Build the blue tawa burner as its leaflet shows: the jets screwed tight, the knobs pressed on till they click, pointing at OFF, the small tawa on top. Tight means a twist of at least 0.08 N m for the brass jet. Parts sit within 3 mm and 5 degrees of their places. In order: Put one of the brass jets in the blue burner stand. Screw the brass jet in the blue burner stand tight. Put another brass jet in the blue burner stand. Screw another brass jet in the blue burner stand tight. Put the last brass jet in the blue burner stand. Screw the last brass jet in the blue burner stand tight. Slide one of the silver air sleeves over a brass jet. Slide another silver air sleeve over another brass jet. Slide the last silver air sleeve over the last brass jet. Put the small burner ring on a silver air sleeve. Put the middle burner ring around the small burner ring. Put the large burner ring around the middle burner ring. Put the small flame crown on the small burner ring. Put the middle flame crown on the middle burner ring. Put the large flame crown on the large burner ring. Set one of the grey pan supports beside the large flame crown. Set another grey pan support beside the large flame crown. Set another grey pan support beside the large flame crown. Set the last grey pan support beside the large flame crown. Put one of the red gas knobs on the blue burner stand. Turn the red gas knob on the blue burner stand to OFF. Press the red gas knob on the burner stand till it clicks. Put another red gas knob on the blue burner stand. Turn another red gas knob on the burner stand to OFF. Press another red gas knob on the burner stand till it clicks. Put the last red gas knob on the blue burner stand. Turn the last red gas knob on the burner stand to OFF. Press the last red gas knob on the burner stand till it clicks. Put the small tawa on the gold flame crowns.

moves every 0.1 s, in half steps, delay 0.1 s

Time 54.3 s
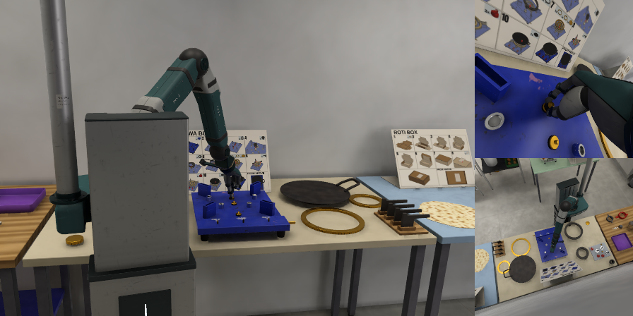C515 R496647650500600500554500584000t508536625i523555625m506545571e462515591

Rt512514494i496488494
Rt511515494
Rt510516494i498486494
hold
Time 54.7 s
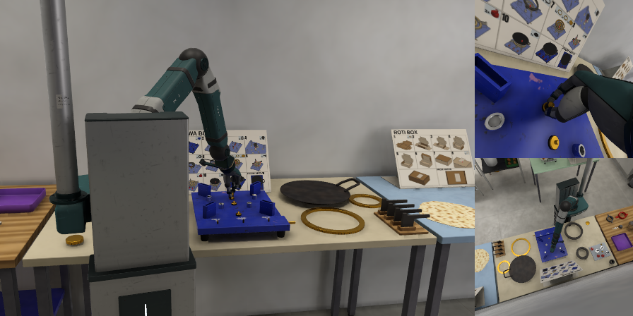C515 R496647650500600500554500584002t513534624i519557625m506545571e462515591

Rt503499500i498502500
Rt502496500i499504500
Rt501495500i499506500
Rt499496500i501504500
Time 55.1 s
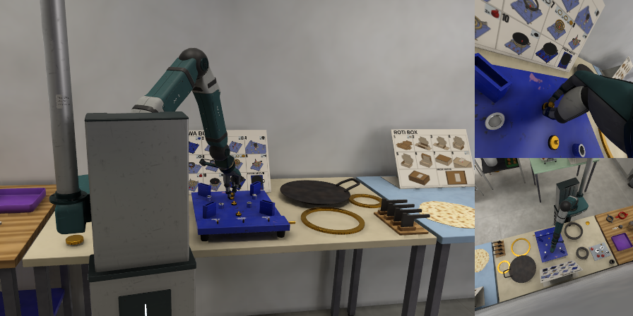C515 R496647650500600500554500584006t516531624i516561625m506545571e462515591

Rt493499500i506501500
Rt488503500i510497500
Rt487506500i511494500
Rt493507500i507493500
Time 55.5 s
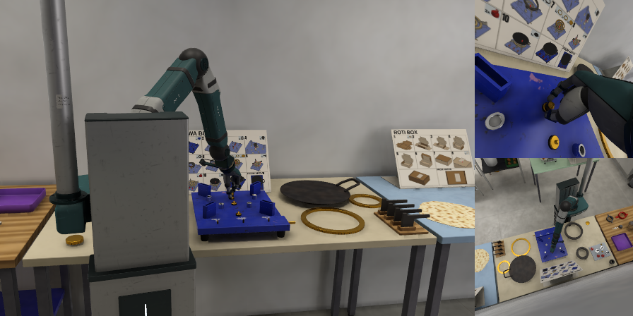C515 R496647650500600500554500584008t507530625i524562625m506545571e462515591

Rt503510499i500491498
Rt510514498i494486496
Rt513515497i493485495
Rt513509498i495490496
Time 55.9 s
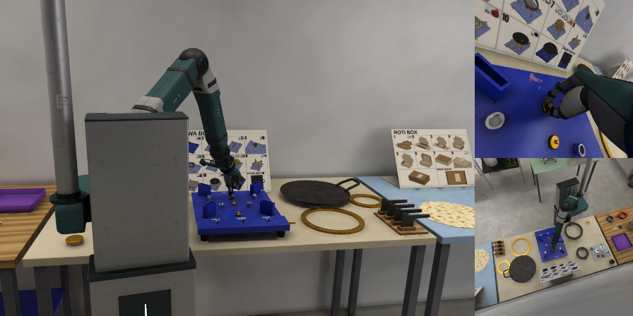C515 R496647650500600500554500584000t506538625i526553625m506545571e462515591

hold
Rt512510497i495490495
Rt512512496
Rt513513495i496488494
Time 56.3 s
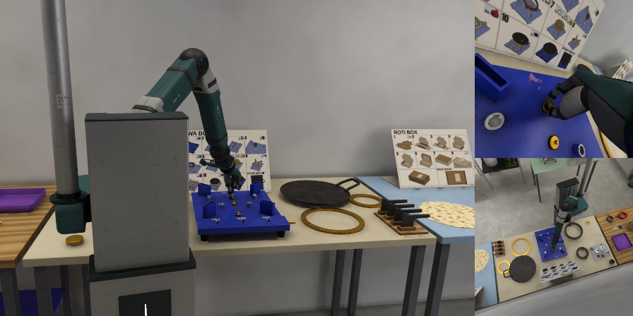C515 R496647650500600500554500584000t508536625i522555625m506545571e462515591

Rt512514494i497487494
Rt512515494i497486494
Rt510516494
Rt509517494
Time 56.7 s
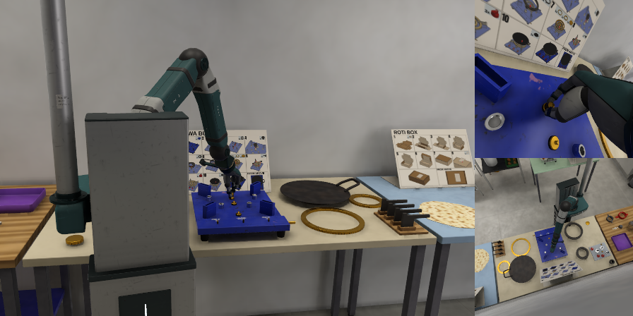C515 R496647650500600500554500584002t513534624i518557625m506545571e462515591

Rt502498500i499503500
Rt500495500i499506500
Rt497494500
Rt494496500i504503500
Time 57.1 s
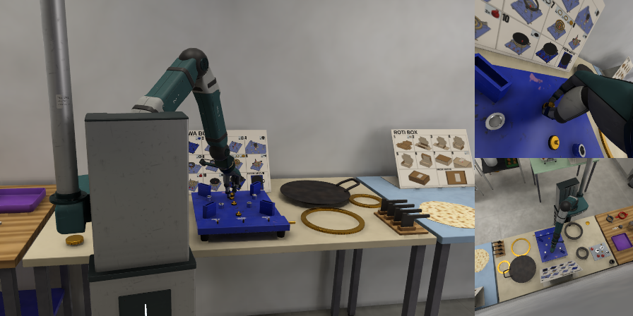C515 R496647650500600500554500584007t517531624i516561625m506545571e462515591

Rt489501500i509499500
R500500500t487505500i512496500
Rt490507500i509494500
Rt498509499i502492499
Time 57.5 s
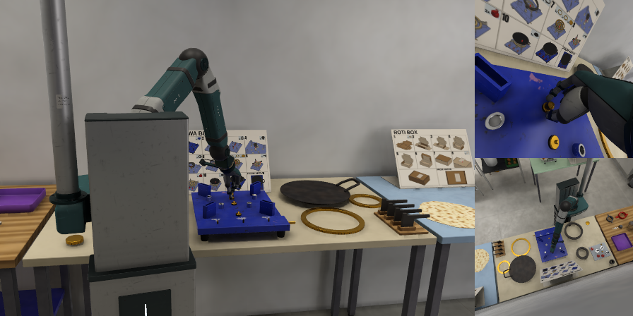C515 R496647650500600500554500584005t503532624i528560626m506545571e462515591

Rt507513499i495487497
Rt512515497i493484495
Rt514509498i495490496
hold
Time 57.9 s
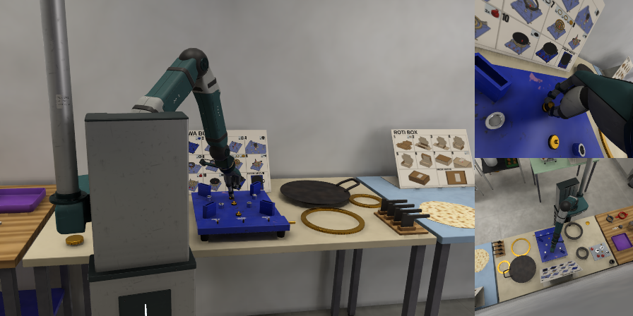C515 R496647650500600500554500584000t505539624i525553625m506545571e462515591

hold
Rt512512496i496489495
Rt512513495i496488494
Rt512514495i496487494
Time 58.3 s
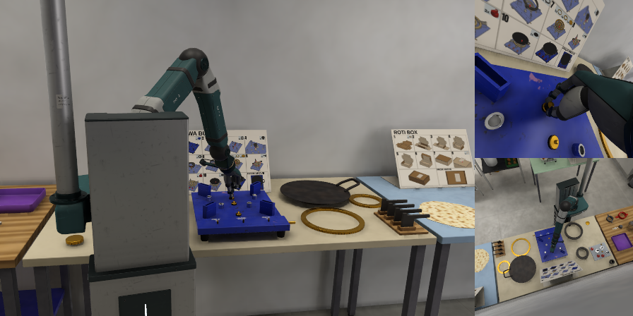C515 R496647650500600500554500584000t510535624i522556625m506545571e462515591

Rt511515494i497486494
Rt510516494
Ri499485494
Rt503499500i497502500
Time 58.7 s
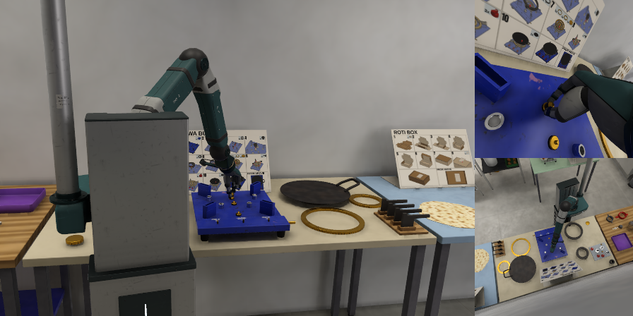C515 R496647650500600500554500584002t514534624i518557626m506545571e462515591

Rt502496500i498505500
Rt501495500i499506500
Rt498496500i502504500
Rt492499500i507501500
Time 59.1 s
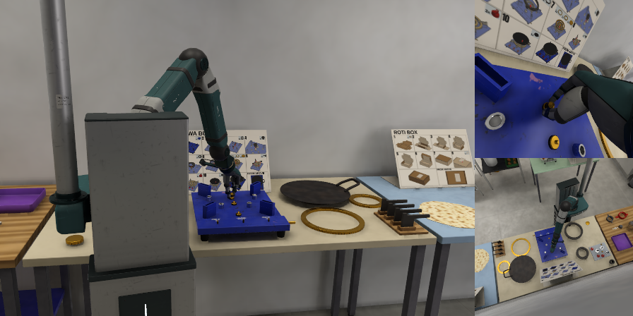C515 R496647650500600500554500584009t516530624i515562626m506545571e462515591

Rt488503500i512497500
Rt488506500i511494500
Rt494508499i505493499
Rt504511499i498489498
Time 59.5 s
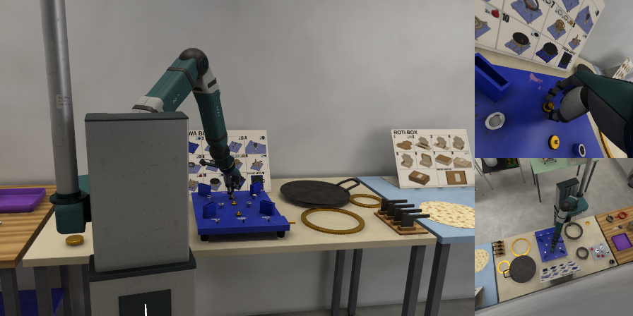C515 R496647650500600500554500584003t503534624i528558626m506545571e462515591

Rt511515497i493485495
Rt512514497i493485495
Rt513509498i495490496
Ri496490496
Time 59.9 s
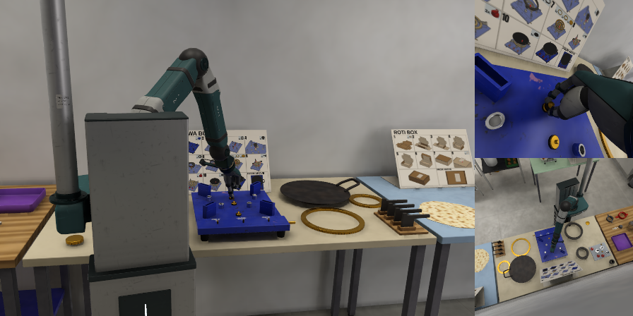C515 R496647650500600500554500584000t506538624i524554625m506545571e462515591

Rt513510497i497490495
Rt512512496i496489494
Rt512513495i496488494
Rt512514494i497487494
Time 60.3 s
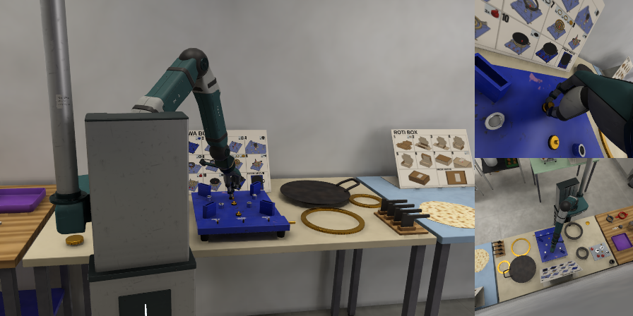C515 R496647650500600500554500584000t509535624i521556625m506545571e462515591

Rt511516494i498486494
Ri499485494
hold
Rt502497500i500503500
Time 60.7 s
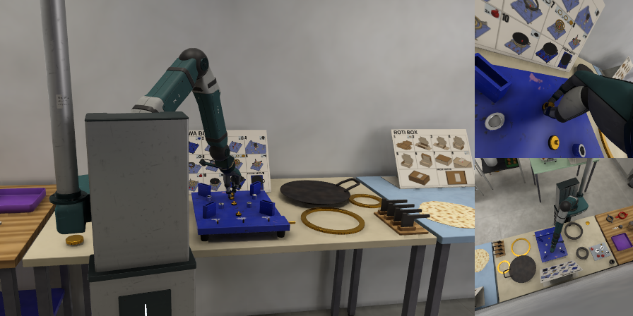C515 R496647650500600500554500584003t516534624i516558625m506545571e462515591

Rt501494500i500506500
Rt499495500
R500500500t494497500i505502500
Rt489502500i510498500
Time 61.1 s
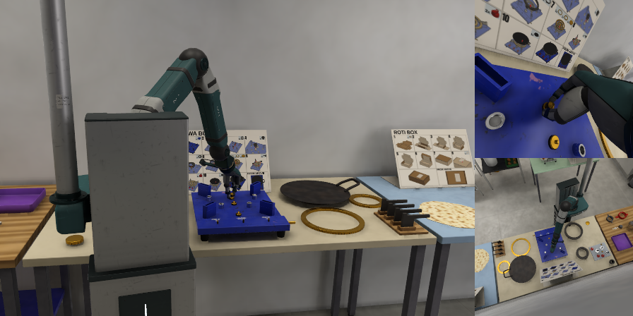C515 R496647650500600500554500584010t515529624i517563625m506545571e462515591

Rt487505500i512495500
Rt491507500i508494500
Rt500509499i501491499
Rt509513498i495486496
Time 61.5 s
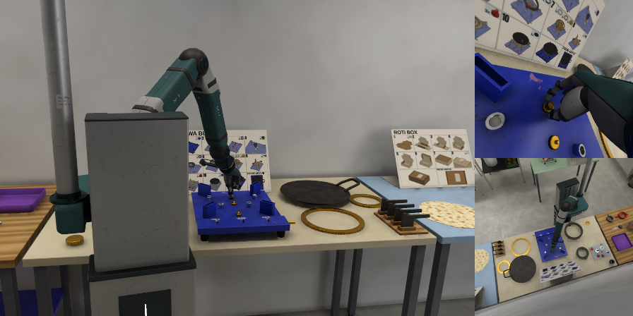C515 R496647650500600500554500584000t503535624i528557625m506545571e462515591

Rt512515497i492484494
Rt513509498i494490496
hold
Rt513510497i497491496
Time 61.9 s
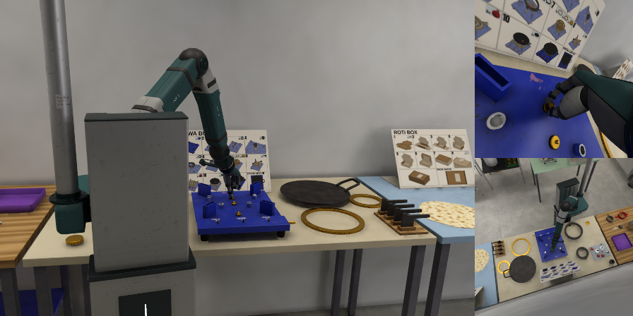C515 R495647650500600500554500584000t508536625i523554625m506545571e462515591

Rt512512496i497490495
Rt510514495i496489495
Rt509515494i496488494
Rt508516494
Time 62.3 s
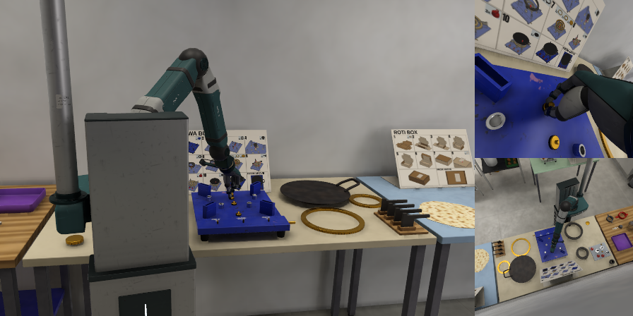C515 R495647650500600500554500584001t515534625i520556625m506545571e462515591

hold
hold
Rt498497499i497503500
Rt498494499i497506500
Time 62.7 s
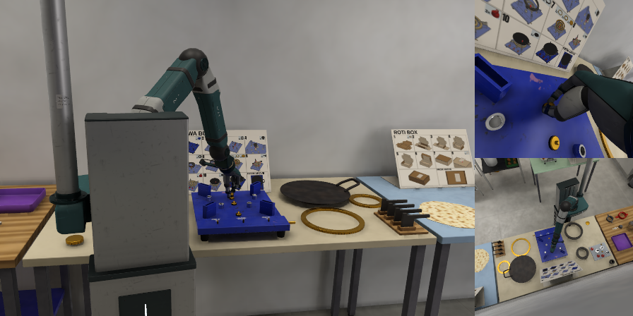C515 R496647650500600500554500584001t519535624i518557625m506545571e462515591

Rt497494500i497506500
Rt494496500i502504500
Rt490500500i508500500
Rt487504500i512496500
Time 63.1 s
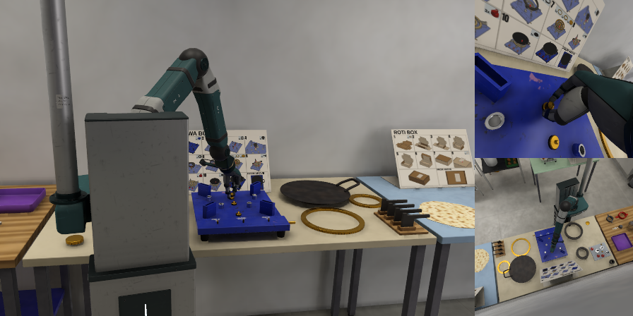C515 R496647650500600500554500584010t512529624i519563625m506545571e462515591

Rt489506500i511494500
Rt497508500i504493499
Rt506512499i497489497
Rt512515497i493485495
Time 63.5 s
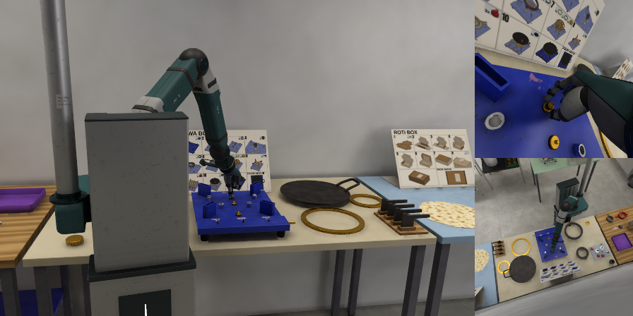C515 R496647650500600500554500584000t503536624i528556625m506545571e462515591

Rt514510499i494489497
Rt513509498i495491497
hold
Rt511512496i496490495
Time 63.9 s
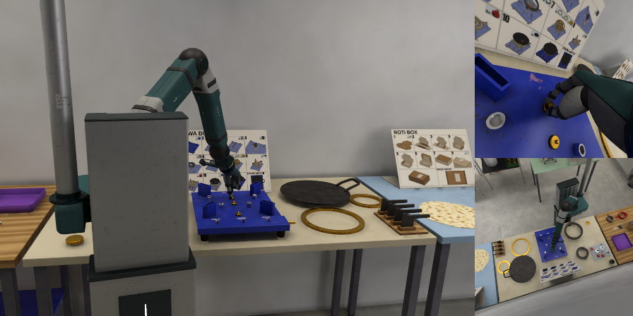C515 R495647650500600500554500584000t510535625i524553625m506545571e462515591

Rt510513495
Rt509515494i496489494
Rt508516494
Ri497487494
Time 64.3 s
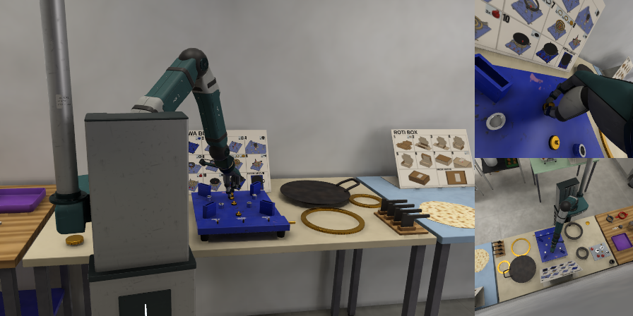C515 R495647650500600500554500584001t516534625i520556625m506545571e462515591

Rt505517494
Rt498498500i497503501
Rt497495500i499505501
Rt497493499i499507500
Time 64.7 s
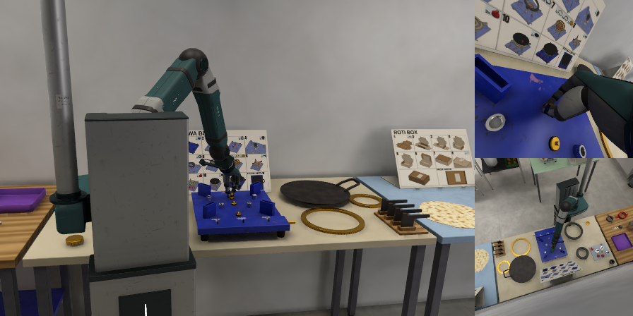C515 R495647650500600500554500584003t519534625i516558625m506545571e462515591

Rt496495500i501505500
Rt492498500i506502500
Rt488503500i511498500
Rt487507500i511494500
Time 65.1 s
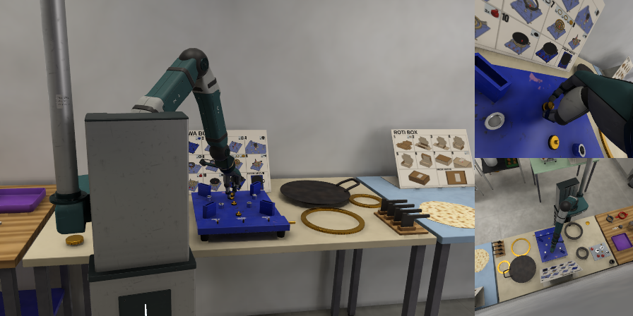C515 R496647650500600500554500584011t512528624i519563626m506545571e462515591

Rt493508500i507493500
Rt502510499i499490498
Rt510514498i494486496
Rt512515497i493485494
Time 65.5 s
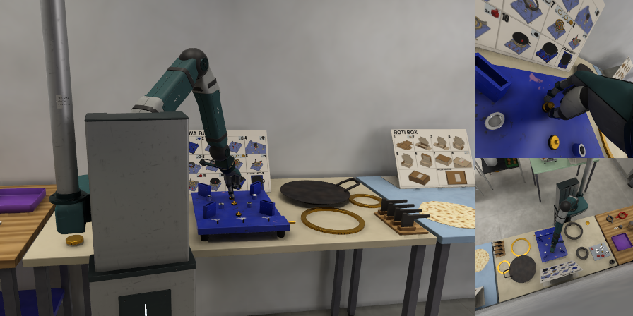C515 R496647650500600500554500584000t504537624i527554625m506545571e462515591

Rt513509498i495491496
hold
Rt513510497
Rt513512496i497489495
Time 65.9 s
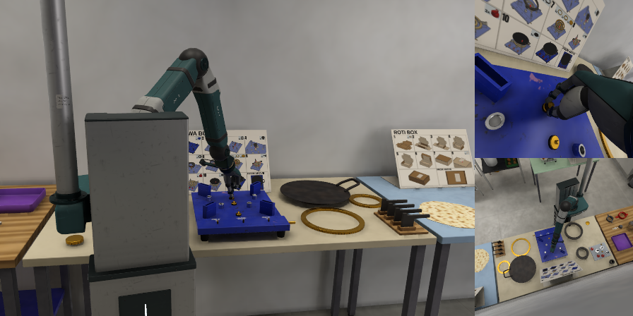C515 R496647650500600500554500584000t508536625i523555625m506545571e462515591

Rt512513495i497488495
Rt511515494i496487494
Rt511516494
hold
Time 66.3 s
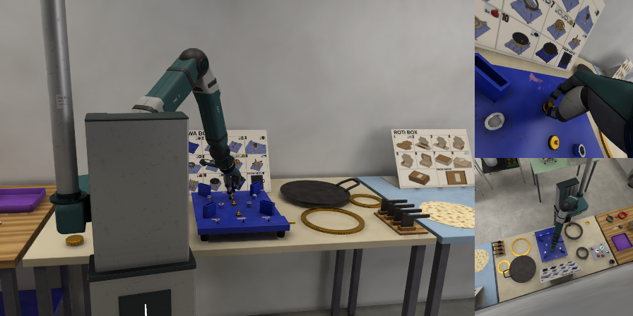C515 R496647650500600500554500584002t512534624i518557625m506545571e462515591

hold
Rt503498500i499503500
Rt502495500i499506500
Rt500495500
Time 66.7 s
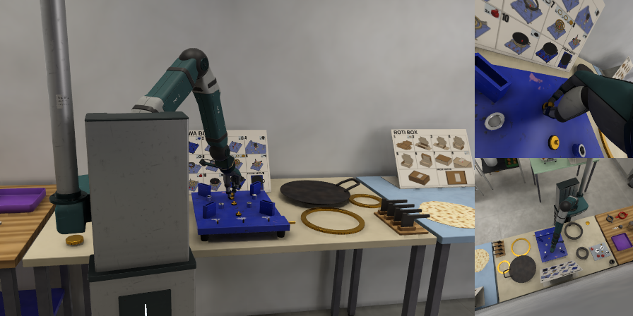C515 R496647650500600500554500584006t517532625i516561625m506545571e462515591

Rt495497500i504503500
Rt489501499i509499500
Rt487505499i512495500
Rt490507500i509493500
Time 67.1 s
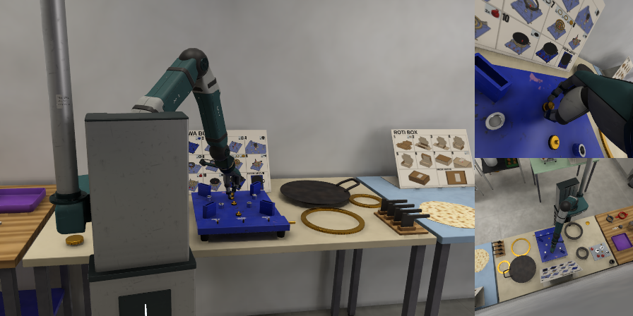C515 R496647650500600500554500584009t509530624i522563625m506545571e462515591

Rt498508500i502492499
Rt507512499i495488497
Rt513515497i493485495
Rt514509498i495490496
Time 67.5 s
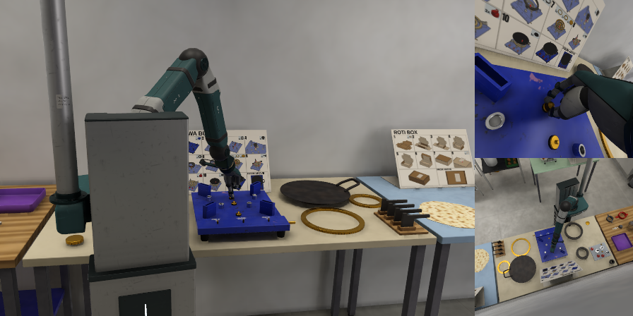C515 R496647650500600500554500584000t505538624i526553625m506545571e462515591

hold
Rt513510497i496490495
Ri495489495
Rt512513495i495488494
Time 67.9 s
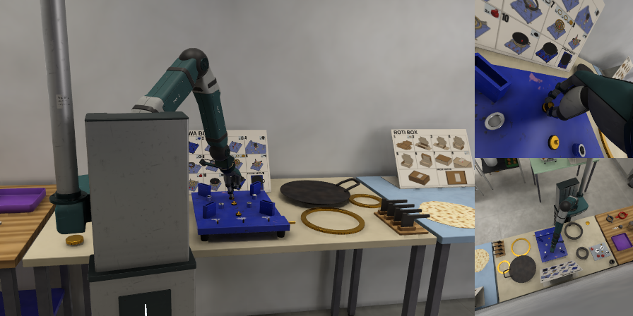C515 R496647650500600500554500584000t508536625i523555625m506545571e462515591

hold
Rt512515494
Rt511517494i499486494
Ri499485494
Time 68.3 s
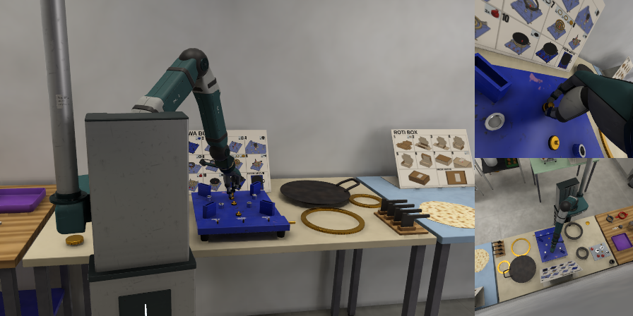C515 R496647650500600500554500584002t513534624i519557625m506545571e462515591

Rt503499500i497502500
Rt499495500i498505500
Rt498494500i499506500
Rt496496500i502504500
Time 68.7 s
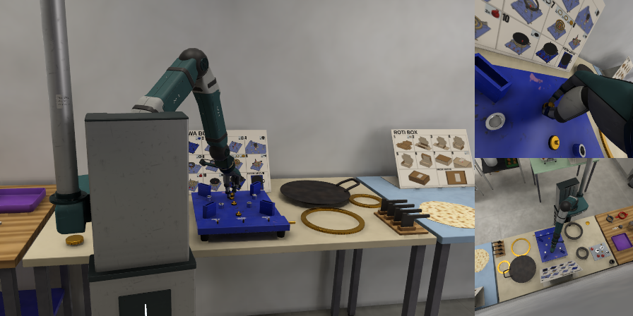C515 R496647650500600500554500584007t517531624i516561625m506545571e462515591

Rt491499500i507501500
Rt487503500i511497500
Rt488506500i511494500
Rt495508499i506493499
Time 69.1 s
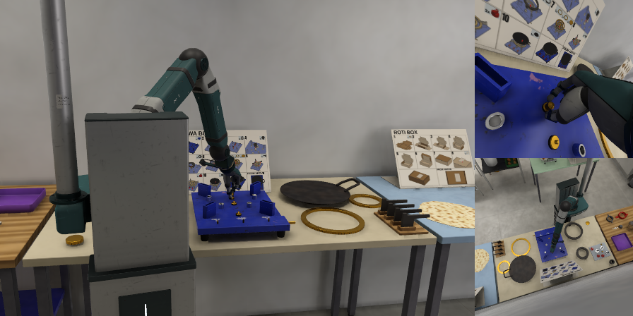C515 R496647650500600500554500584008t506530625i525562625m506545571e462515591

Rt504511499i498489498
Rt511515497i493485495
Rt512514497i493485495
Rt513509498i495491496
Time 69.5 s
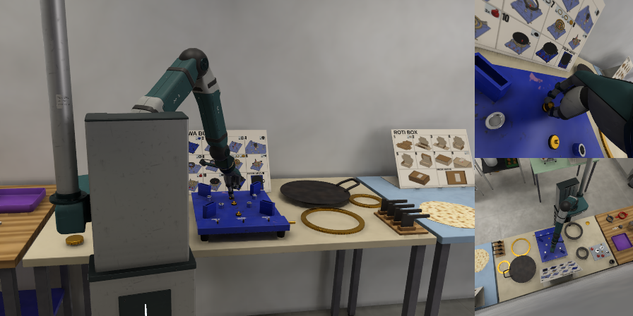C515 R496647650500600500554500584000t505538624i525553624m506545571e462515591

hold
Rt513511497
Rt513513496i497489495
Rt512514494i497488494
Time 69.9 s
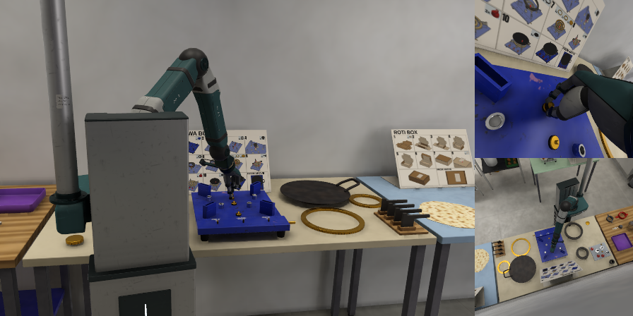C515 R496647650500600500554500584000t509535625i523555625m506545571e462515591

Rt511515494i496487494
Rt510516494
hold
hold
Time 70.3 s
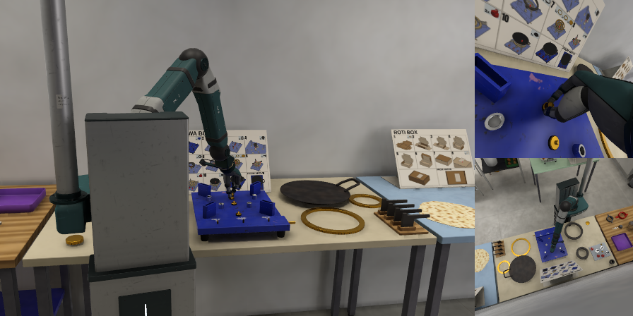C515 R496647650500600500554500584003t516534625i516558625m506545571e462515591

Rt501497499i499504500
Rt500495499i499506500
Rt499495500i500506500
Rt494497500i505503500
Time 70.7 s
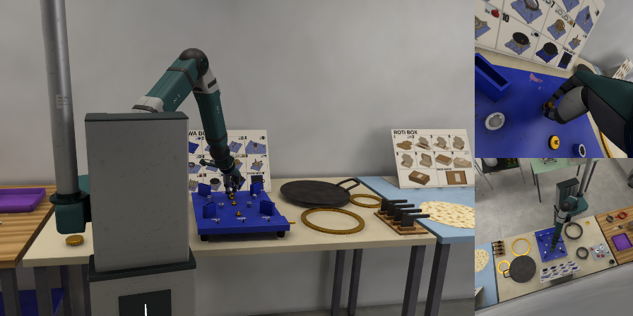C515 R496647650500600500554500584008t516531624i516562625m506545571e462515591

Rt489501500i510499500
Rt487505500i512495500
Rt491507500i508493500
Rt500510500i501491499
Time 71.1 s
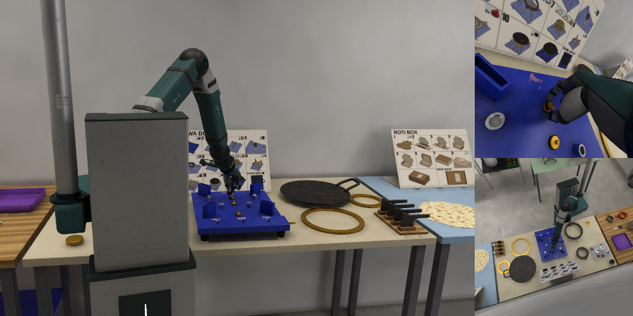C515 R496647650500600500554500584004t503533624i528559625m506545571e462515591

Rt509514498i495486496
Rt513515497i493484494
Rt513509498i494490496
hold
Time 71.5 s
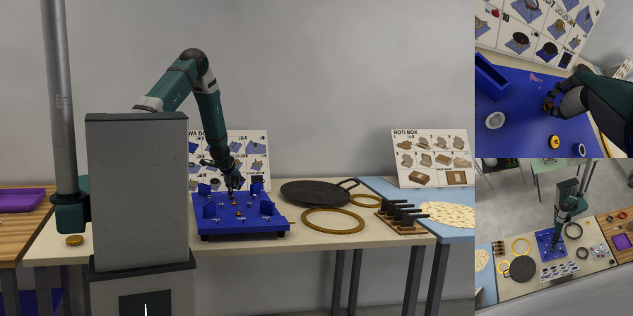C515 R496647650500600500554500584000t506538624i526552624m506545571e462515591

Rt513510497
Rt512512496
Rt511514495i497489495
Rt509515494i496488494
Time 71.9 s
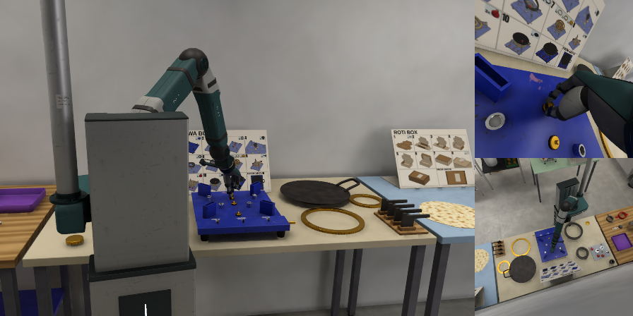C515 R496647650500600500554500584001t512534625i523555625m506545571e462515591

Rt508516494i496487494
hold
Rt505517493
Rt498498499i499503500
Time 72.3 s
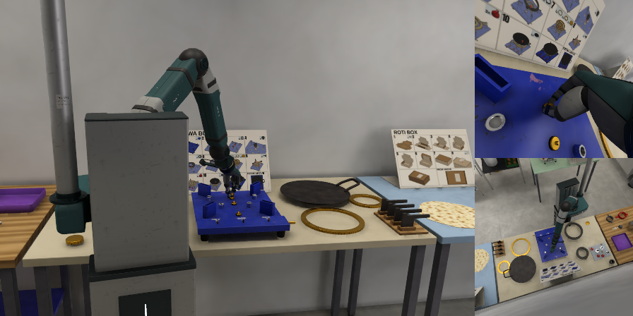C515 R495647650500600500554500584001t519535624i516557625m506545571e462515591

Rt497494500i499506501
Rt496494500i499506500
Rt494496500i503504500
Rt490500500i508500500
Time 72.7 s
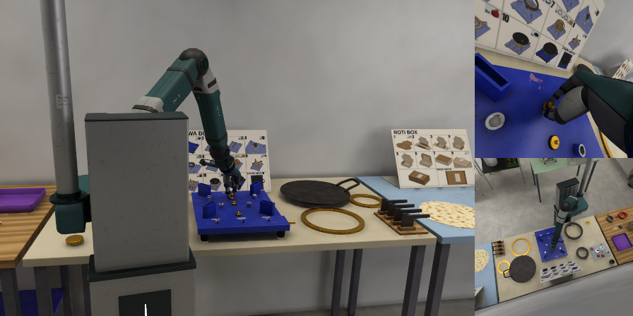C515 R496647650500600500554500584010t515529624i516563625m506545571e462515591

Rt488504500i512496500
Rt489506500i511494500
Rt496508500i504493499
Rt505512499i496489497
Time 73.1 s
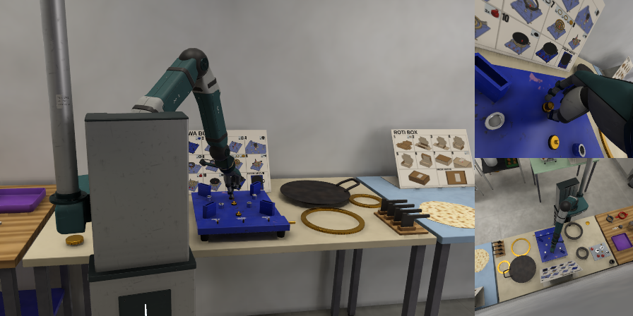C515 R496647650500600500554500584002t503534624i529558625m506545571e462515591

Rt512515497i493485495
Rt514509498i494489496
hold
Rt513509498
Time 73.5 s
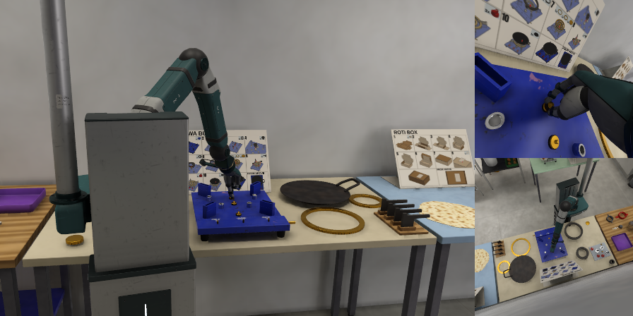C515 R496647650500600500554500584000t507536624i524554625m506545571e462515591

Rt512512496
Ri497489495
Rt512514494i496488494
Rt512515494i496487494
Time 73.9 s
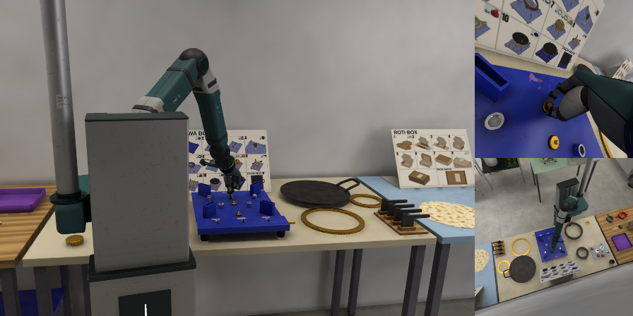C515 R496647650500600500554500584000t510535624i522556625m506545571e462515591

hold
hold
Rt504499500i498502500
Rt503496500i497505500
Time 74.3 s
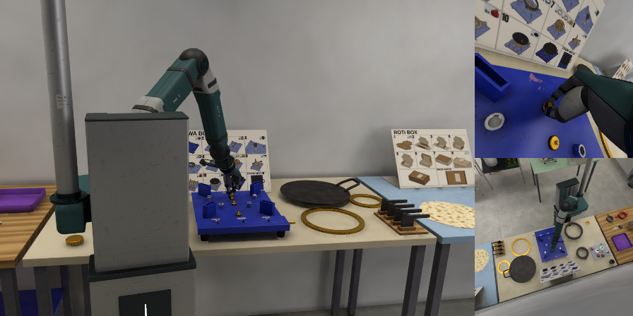C515 R496647650500600500554500584003t514533624i517558625m506545571e462515591

Rt503495500i498506500
Rt499496500i501504500
Rt493499500i506502500
Rt488503500i510498500
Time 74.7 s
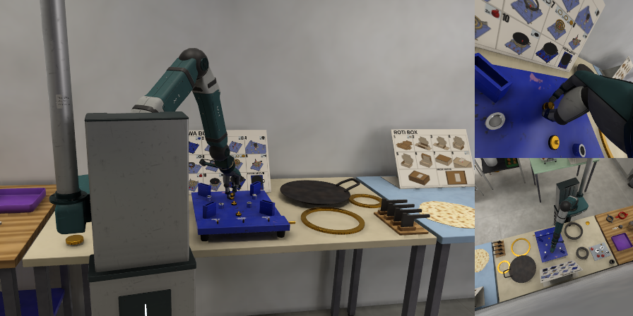C515 R496647650500600500554500584011t514528624i518563625m506545571e462515591

Rt487506500i511494500
Rt493507500i507493500
Rt503510499i500490498
Rt510514498i494486496
